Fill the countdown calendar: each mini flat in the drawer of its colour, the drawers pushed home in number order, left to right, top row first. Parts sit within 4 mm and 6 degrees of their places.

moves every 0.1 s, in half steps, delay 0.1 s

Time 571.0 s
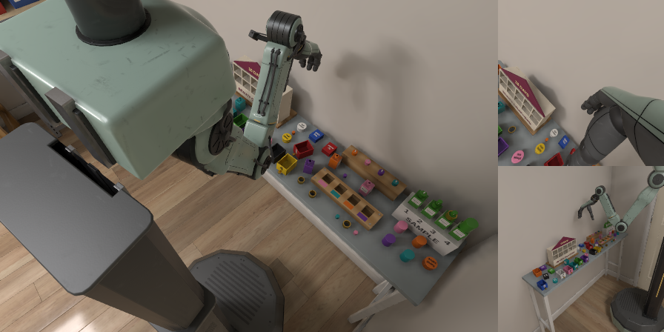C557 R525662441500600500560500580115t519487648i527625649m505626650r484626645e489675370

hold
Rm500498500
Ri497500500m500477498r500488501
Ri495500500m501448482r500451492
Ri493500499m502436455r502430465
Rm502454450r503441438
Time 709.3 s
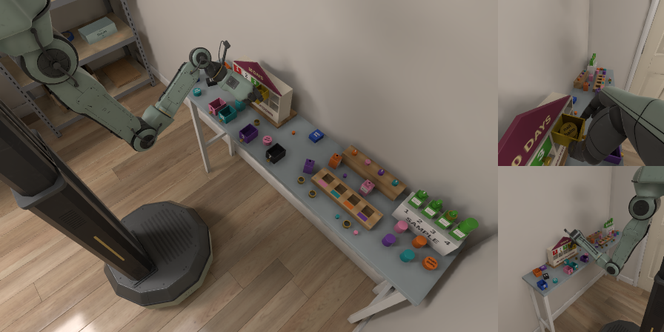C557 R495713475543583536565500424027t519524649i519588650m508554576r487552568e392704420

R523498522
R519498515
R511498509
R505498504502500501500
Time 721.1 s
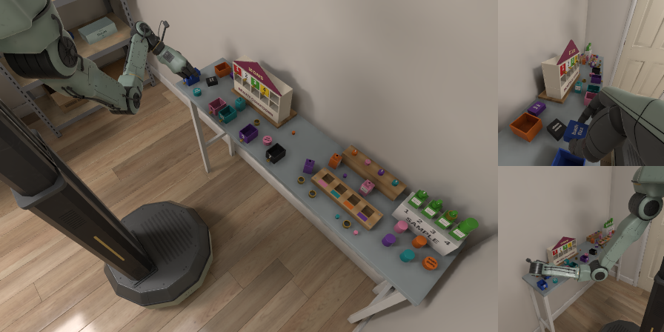C557 R422729534540586531561500421020t520529649i521582650m508554576r486552567e374693453

R473514530500500500500
R487514515
R495510506
hold
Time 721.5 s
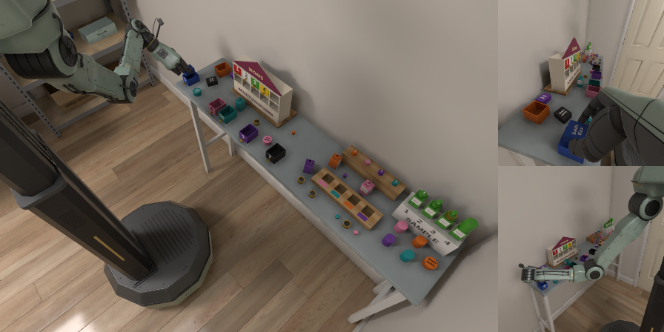C557 R416732541541586530560499420020t520529649i521582650m508554576r486552567e371689460

hold
hold
hold
R504504501
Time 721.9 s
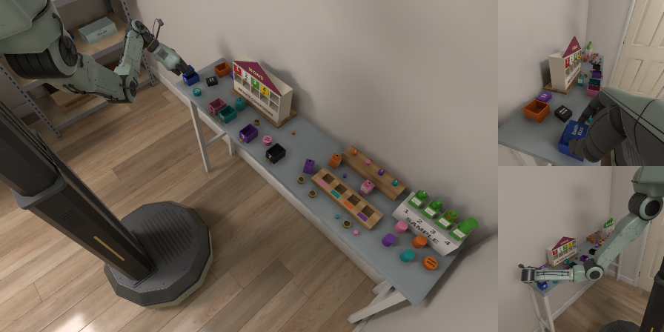C557 R415732541540586530561500421020t520529649i521582650m508554576r486552567e371689460

R509508502502502501500
R509508502
R506508502500502500500
R504508501
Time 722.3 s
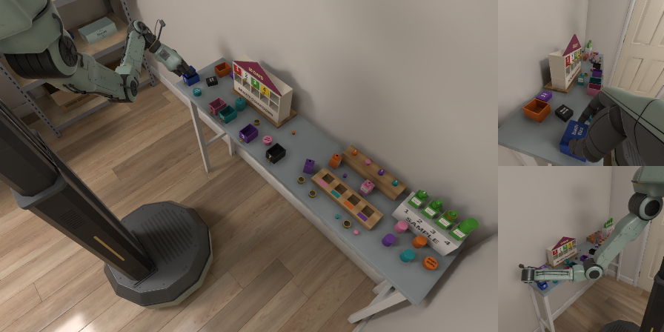C557 R417734541540586531560501420020t520529649i521582650m508554576r486552567e372688460

R502508501
R500512500
R500514500
R500514500
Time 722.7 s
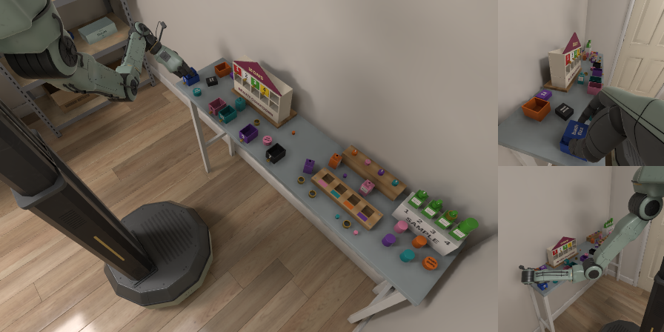C557 R417736542540586530560500420020t520529649i521582650m508554576r486552567e372688461

R500510500
hold
hold
hold
Rt501506499i500495499
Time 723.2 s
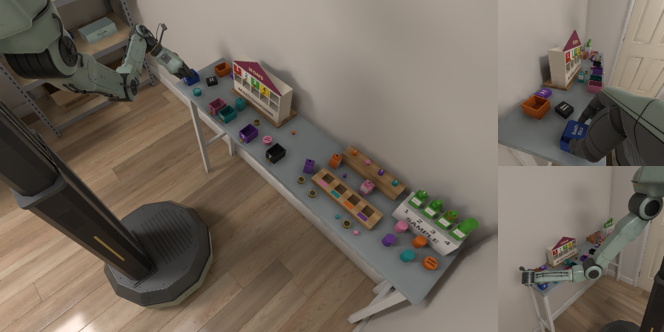C557 R417738542540586530560500420020t520529649i521582650m508554576r486552567e372688461

R500502500t500499500i500499500
Ri500501500
Rt500499500
Ri500501500
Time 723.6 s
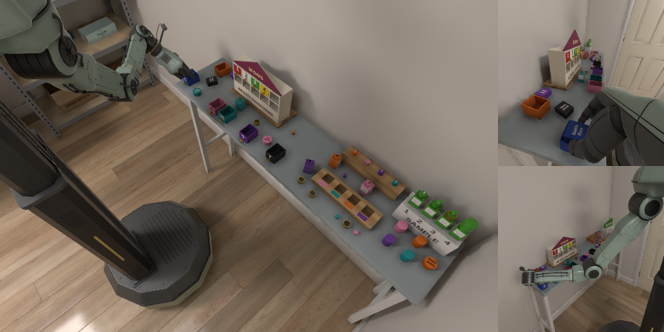C557 R417738542540586530560500420022t520527649i521583650m508554576r486552567e372688461

Rt500499500i500501500
R500494497t500495500i500505500m500500501r500500501
R494486495t500491499i499510499m500499506r500498505
R482488488501500498500t500490500i499511500m500498509r500499506
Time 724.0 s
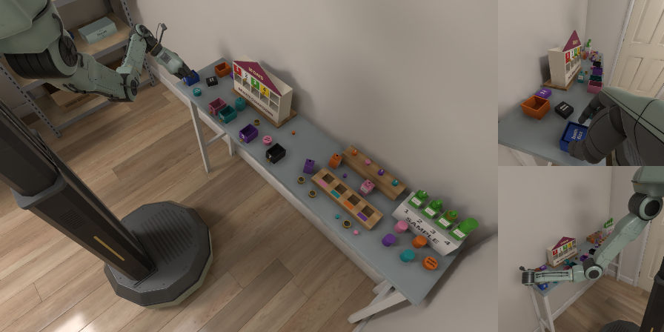C557 R417737541540586530560500420029t520522649i520588650m508553578r486551569e372688461

R474494481502498494500i499508500m500498509r500499506
R477498484t500498500m499500507r501499506
R486500491501498498500i500501500m499501505r501498505
Rr500498504
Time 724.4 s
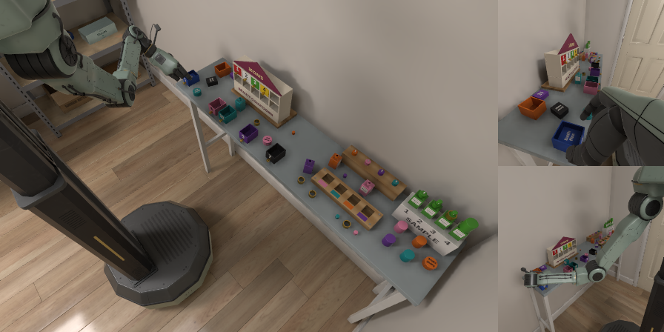C557 R412736538542585532561500420038t520517649i519596650m508552587r486550576e370691457

hold
hold
Rr500500501
hold
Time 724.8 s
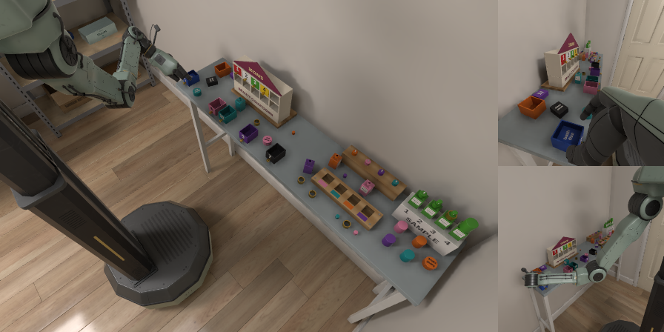C557 R412736538542585532561500421038t520517648i520596650m507553589r486548579e370691456

hold
R503508503
R506518505
R508528506
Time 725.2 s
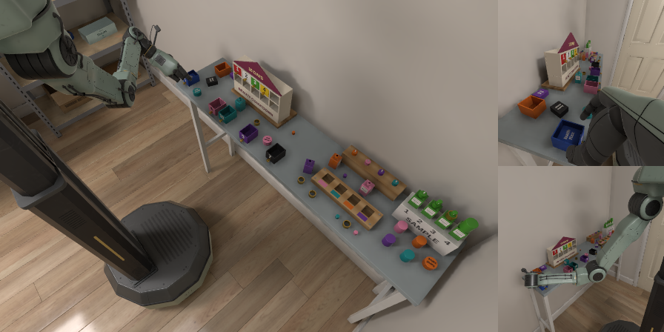C557 R413738539542585532561500421038t520517648i520596650m507553589r486548580e370691457

R506532505
R503524503
R500514500
hold
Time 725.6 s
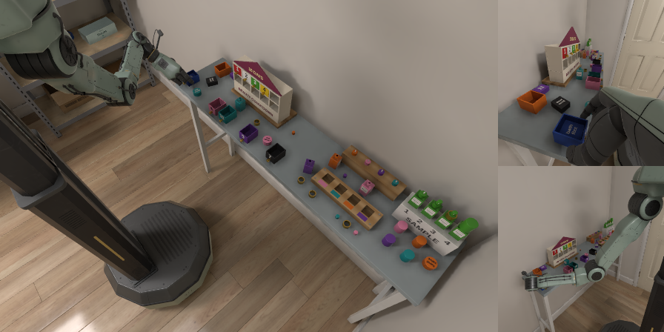C557 R414743540542585532561500421038t520517648i520596650m507553589r486548580e370690458

hold
hold
Rt499503500i500497499
Rt499505500i500495499
Ri500495500
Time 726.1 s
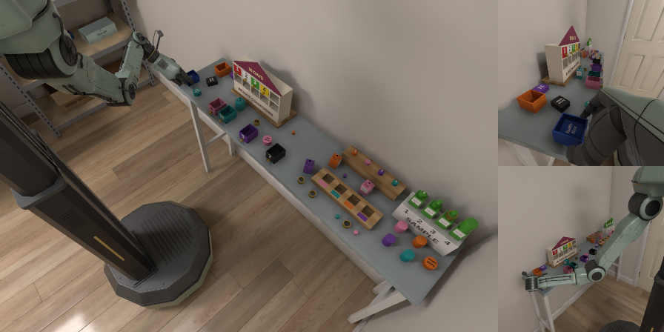C557 R414744540542585532561500421036t520518648i520594650m507553589r486548580e370690458

Rt500504500i500496500
Rt500503500i500496500
Rt500503500i500496500
Rt500503500i499501500
Ri500497500
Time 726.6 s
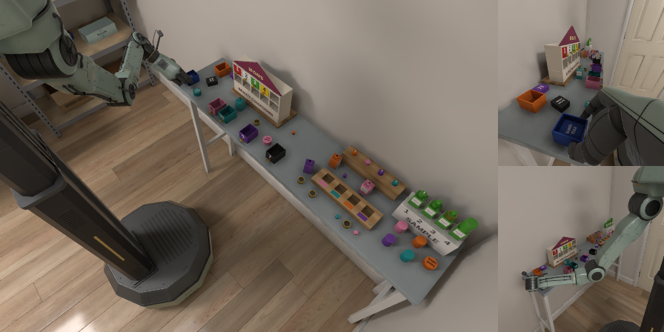C557 R414744540542585532561500421029t519523649i519591650m507553589r486548580e370690458

Rt501508499i501491499m500500497r500501497
Rt501513498i502485498m501500496r500500496
R500500500501500498500t502514497i502485497
R500498500504500495500t502516497i502484497m500500496r500500497
R500490500504500495500t501516497m500500496r500500497
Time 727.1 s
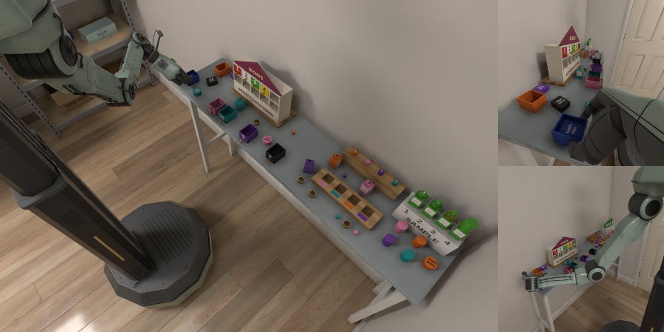C557 R414744540542584533561500421026t519525648i520588650m508553585r486548576e370690458

R500482497m500500496r500500497
R509472489m500500496r500501497
R527462473m500500496r500501497
R550460455
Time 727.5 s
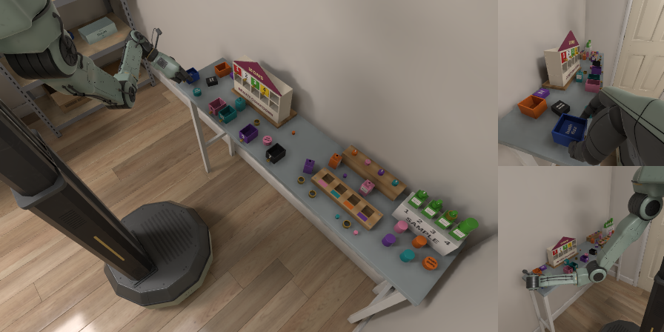C557 R415739538544583534561500421026t519525648i520588650m508553580r486549572e370692456

R567470438m500501497r500501497
R577478429500500500500
R580480426
R577480426498498499500r500501498
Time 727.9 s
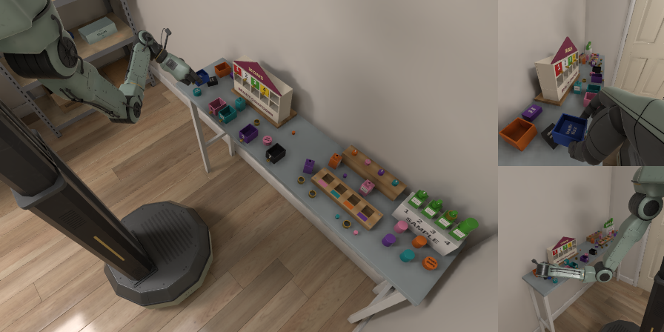C557 R430732524543584534561501421027t519525648i520588650m508554576r486550569e375698444

R574480426
R574480426
R574480426
R575478425498500499500
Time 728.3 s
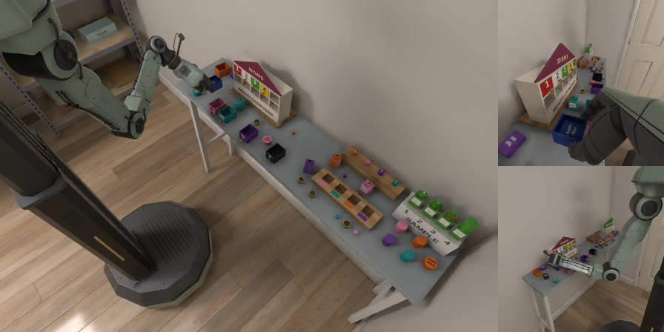C557 R446728508542584534562501422027t519525648i520588650m508554576r486551567e379703431

R574478423
R574480423
R572480425501500498500
R574478426
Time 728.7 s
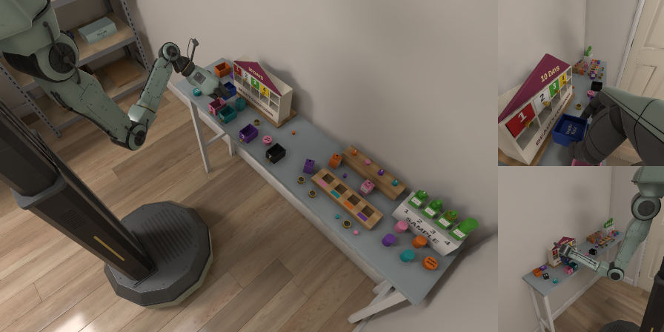C557 R463723491542584534563501422027t519525648i520588650m508554576r486551567e381705421

R575478425498498499500
R575478427
R579476430
R578476434
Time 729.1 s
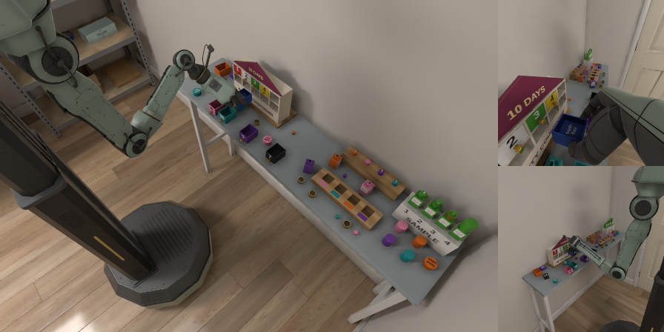C557 R479718475541584535564501423027t519525648i520588650m508554576r486551567e383706415

R575476440
R568480452500498500500
R558482467
R544488482500500497500
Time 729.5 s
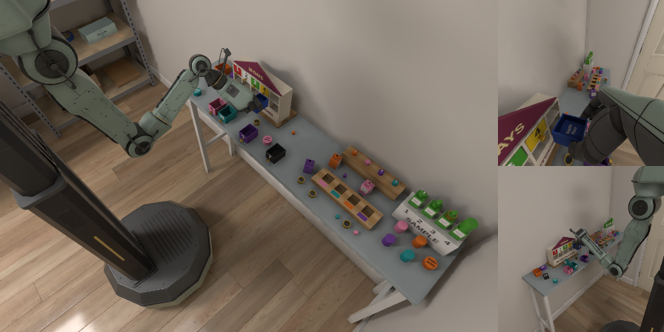C557 R495714463540585535565501424027t519525648i520588650m508554576r486551567e389706414

R528492494
R516498500
hold
hold
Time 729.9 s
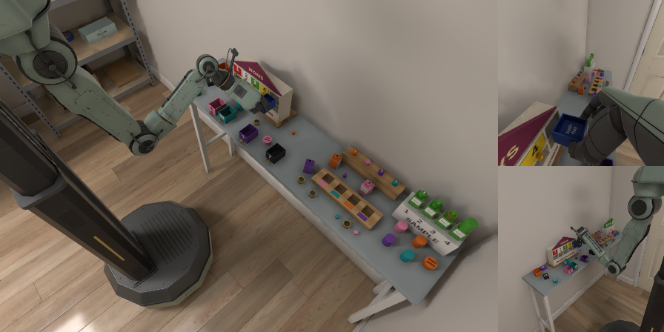C557 R501713461541584535565500424027t519525648i520588650m508554576r486551567e393705416

hold
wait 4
R505500504
R509500508501500498500t502516497
R514502511
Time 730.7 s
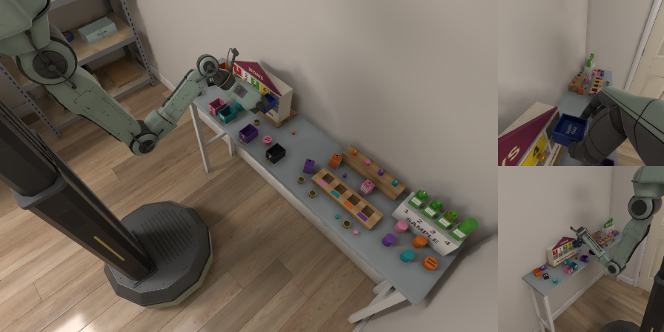C557 R502712462542584536565500424027t519525648i520588650m508554576r486551567e394704416

R514502511501502498500
R512500510
R508500506500500500500
R505498504
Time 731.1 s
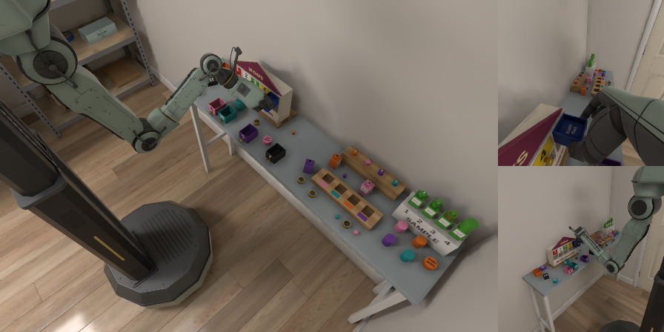C557 R504713464542583536564500423027t519525648i520588650m508554576r486551567e395704418

hold
hold
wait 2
R506498505
R515498513
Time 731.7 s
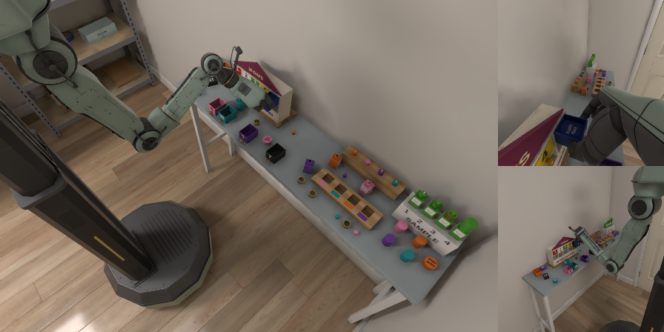C557 R505713465542583536564500424027t519525648i520588650m508554576r486551567e396704418

R522498518499500502500
R522500521499498502500
R517498517
R511498509
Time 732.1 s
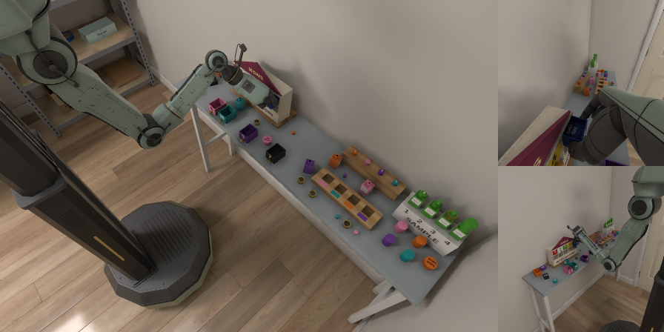C557 R509713468541584535565500424027t519525648i520588650m508554576r486551567e400702421

R505498504
hold
hold
R502500501t501508499i500492499
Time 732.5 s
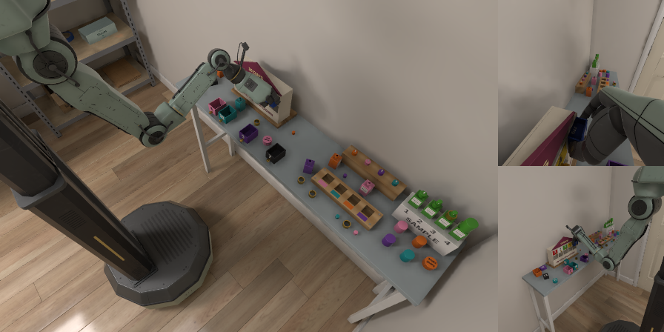C557 R510712470541584535565500424027t519525648i520588650m508554576r486551567e401701422

Rt499500500i500499500
Rt500499500i500501500
hold
Rt500499500i500501500
R498500499
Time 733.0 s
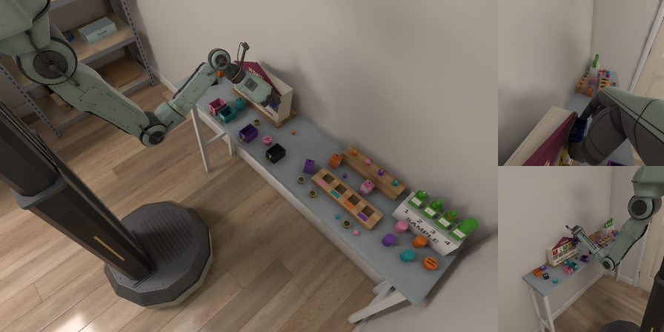C557 R510712470541584536565500424030t519523649i520590650m508554576r486551567e401701422

R491498492t500495500i500505500m500500501r500500501
R481498485t500494500i500506500m500499506r500498506
R468496482500498500500i500504500m500500507r500499506
R457496486499496502500m500500507r500499506
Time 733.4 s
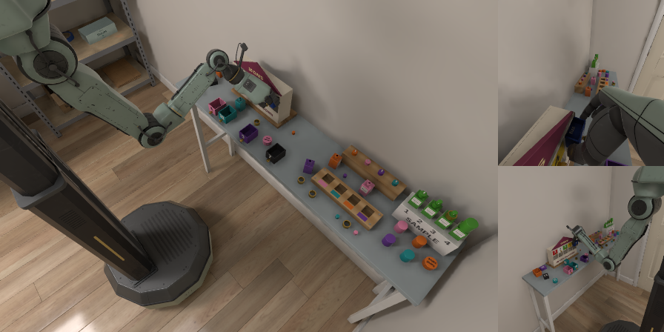C557 R508712468541584536565500424036t519519649i519594650m508553578r486551569e400702421

R456498506499492502500m500500507r500499506
R464502525499488502500t501500500m500499506r500499506
R475502531499490502500
R487502525499492502500
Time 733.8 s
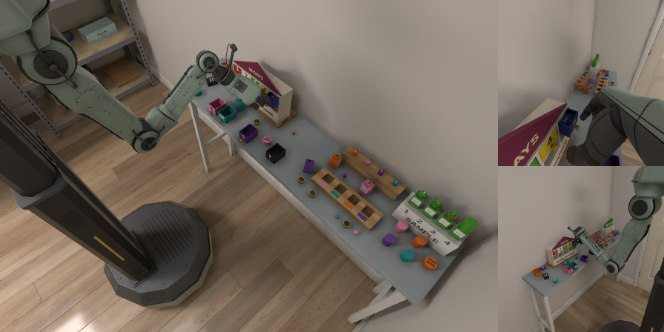C557 R499712469539584537569500428038t519516649i519595650m508553588r486549577e394704418

R501502521
R510502516
R514500511
R514500511
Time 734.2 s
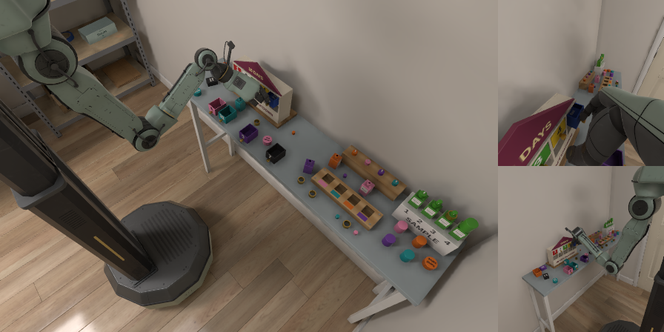C557 R499712474537585538572500430038t520516649i519595650m508552589r486549579e395703420

R514500511
R514502511
R512500510
R511500509
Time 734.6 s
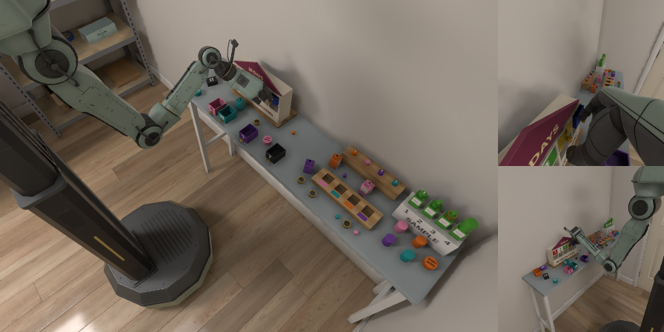C557 R502712476537585538572500430038t520516649i519595650m508552589r486549579e397702422

R508500506
R505500504
R503500503
hold
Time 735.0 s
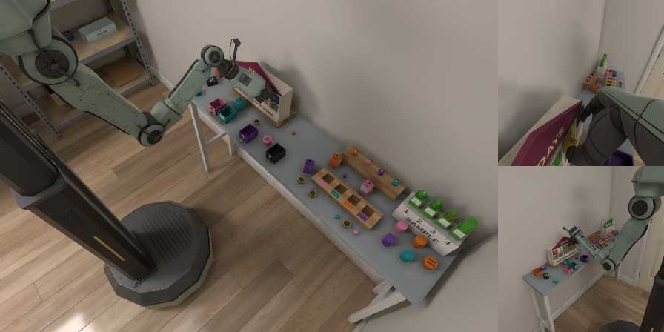C557 R504712478537585538572500430038t520516649i519595650m508552589r486549579e399702423

hold
R494496495t500502500i500498500
R486496486t500501500i500499500
R479502469500506500500t500505500i500495500
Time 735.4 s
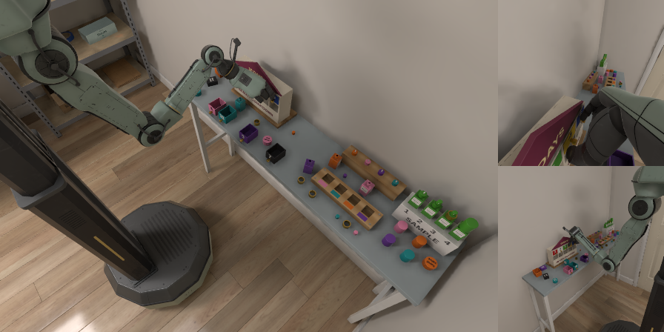C557 R503712478537585538572500430038t520517649i519595650m508552589r486549579e399702423

R479512457499516502500t500501500i500499500
R491526451499524502500
R504542451499530502500t500506499i501494499m500500499r500500499
R505550447497534503500t500501500i500498500m500500501r500500501
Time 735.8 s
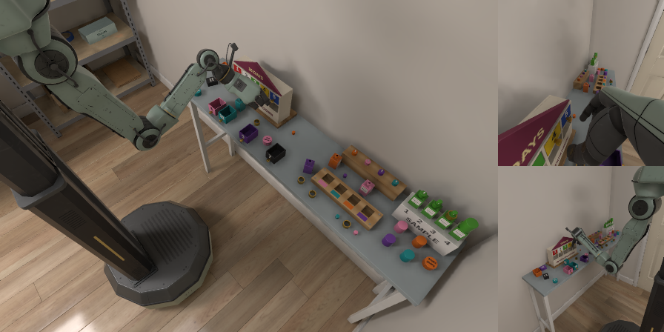C557 R500715469540585534564500423034t520519649i519593650m508552589r486549579e395704420

R500546443497534503500t500502500i500498500
R497542441499534502500t500499500i500502500
R494540441499534502500i500501500
R493534445499532502500
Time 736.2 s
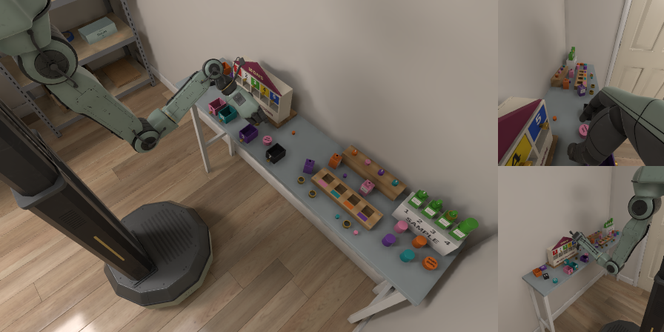C557 R501725456546586522543501410030t520522648i520590650m508552590r486549580e394704418

R496528455499528502500
R498528465499522502500
R498530475499516502500
R499526486
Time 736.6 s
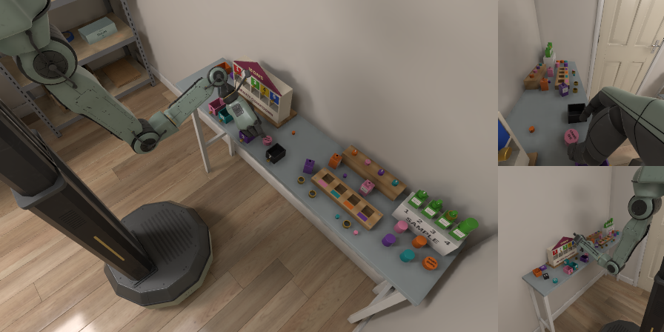C557 R500732445549586512523501403031t520521648i520591650m508552590r486549580e394704417

R499518494
R500508500
hold
R499500502
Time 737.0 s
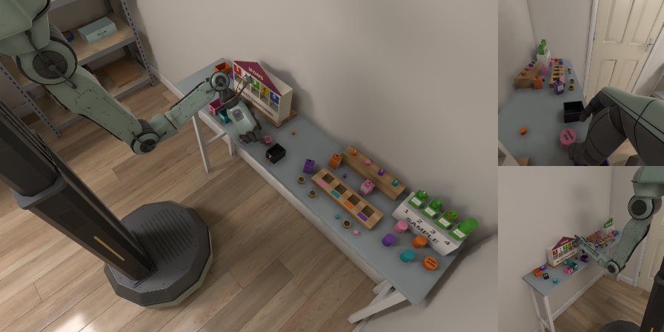C557 R500736443549587510519500402031t520521648i520591650m508552590r486549580e394704417

hold
R500500500
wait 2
R507504501
R516512503
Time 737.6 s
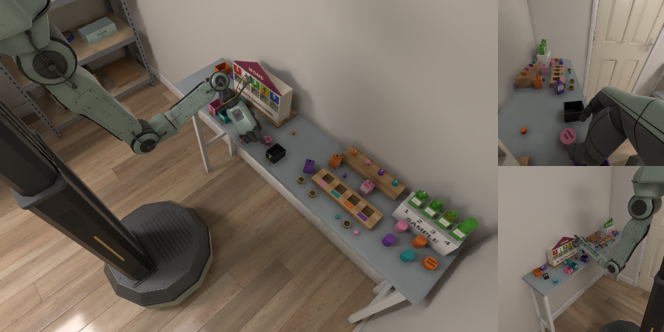C557 R500736444549587510520500402031t520521648i520591650m508552590r486549580e394704417

R525522505
R529530506
R520532504
R507530501
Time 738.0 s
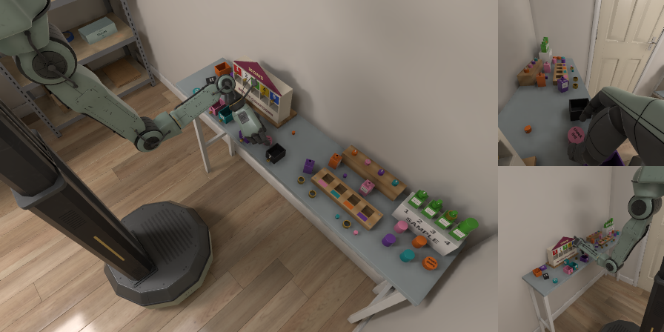C557 R505742445549587510519500402031t520521648i520591650m508552590r486549580e397703418

R500522500
R498514499
hold
hold
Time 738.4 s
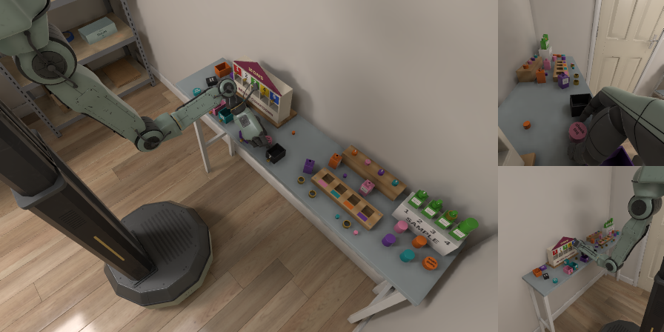C557 R505746445549587510519500402031t520521648i520591650m508552590r486549580e398703418

R500500500
hold
Rt500501500i500499500
Rt500504500i500496500
hold
Rt500504500i500496500
Rt500503500i500496500
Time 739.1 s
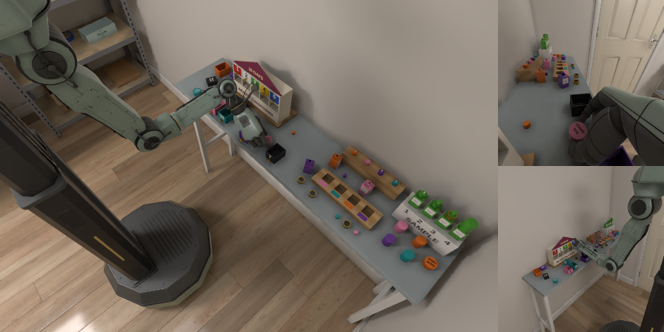C557 R505746445549587510520500402027t520524648i520588650m508552590r486549580e398703418

Rt500503500i500496500
Rt500503500i500496500
Rt500503500i500496500
Rt499503500i500496500
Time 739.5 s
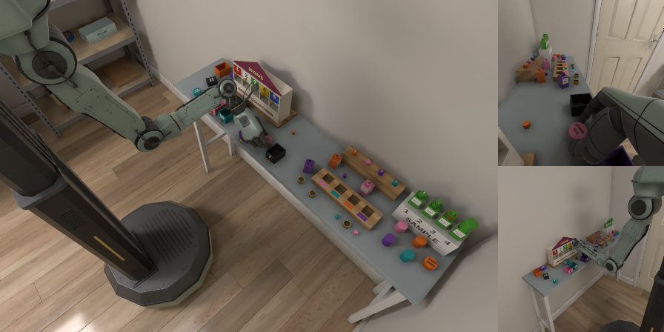C557 R505746445549587510520500402021t520528648i520584650m508552590r486549580e398703418

Rt500501500i500498500m500500499r500500499
Rt500505499i500495499m500500497r500500497
Rt501509498i501491498m500499496r500500496
R500498500m500500496
R500490500t501510499i502489498m500500496r500500497
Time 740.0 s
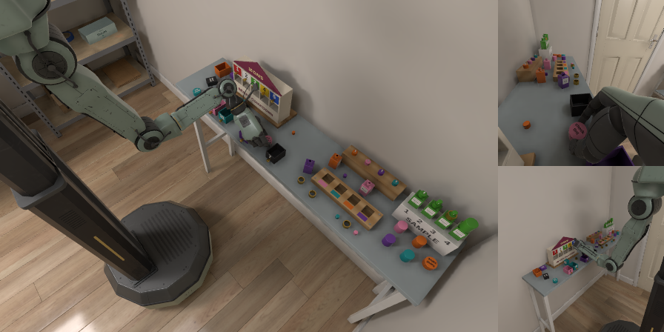C557 R505746445549587510520500402019t520529648i520582650m508552587r486549577e398703418

R499478502m500500496r500500497
R491458508500498500500m500500496r500500497
R480442518500494500500t501510498i501490498m500500496r500501497
R462440533498486499500m500500496r500501497
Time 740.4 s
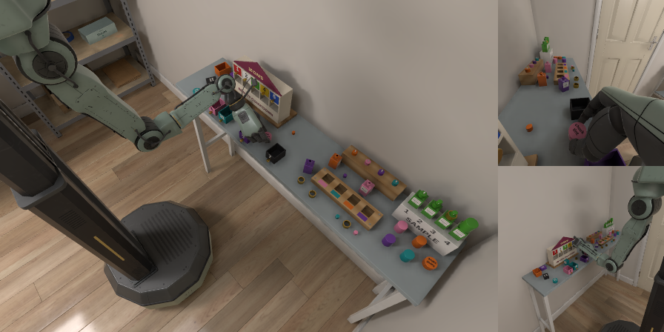C557 R504739446549587511521500402019t520529649i521581650m508552582r486549573e398703419

R445448551498480499500
R432468561498480499500m500501497r500501497
R425486565500482500500
R424496567500480500500
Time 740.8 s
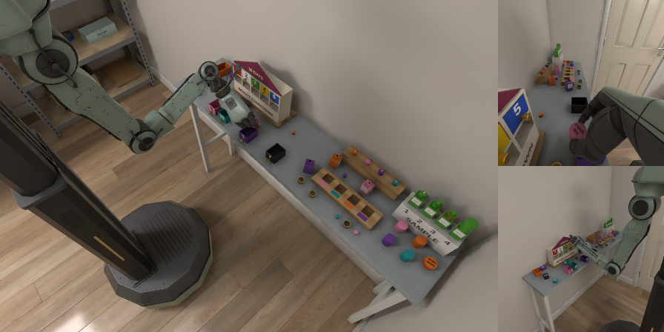C557 R491730457548586516534499406019t520529649i520582650m508553577r486550570e391705418

R424500567499480502500m500501499r500501498
R422500566502480501500
R421500567502480501500
R421500567502480501500
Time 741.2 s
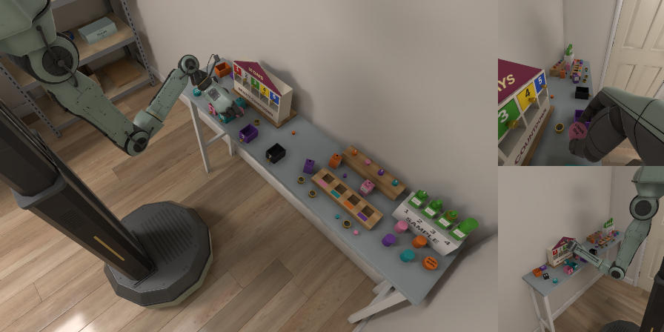C557 R474729472545586523547499412019t520529649i520582650m508554576r486552567e384706416

R422496566502480501500
R428496560500482503500
R434498555500482503500
R447506545502484501500
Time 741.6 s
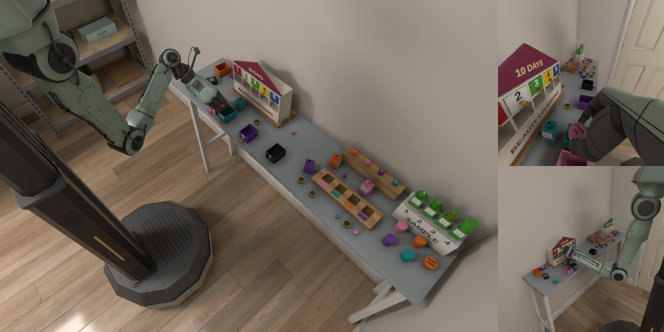C557 R458728486541587529559499419019t520529649i520582650m508554576r486552567e380706417

R460516532502490501500
R478520518502494501500
R491516508
R499510502
